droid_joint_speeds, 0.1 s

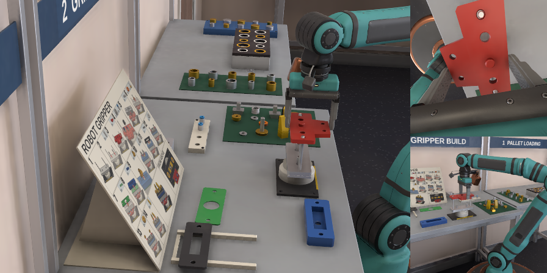R joints -20 -30 120 0 91 120, 330 99 149, 0 0 -100, 99 -17 0, 94. Camera 729 1506 798, -9 -90 -43, -100 9 3

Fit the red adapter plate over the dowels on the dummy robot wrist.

[0.01, -0.01, 0.19, 0.00, -0.18, -0.01, 0.24]
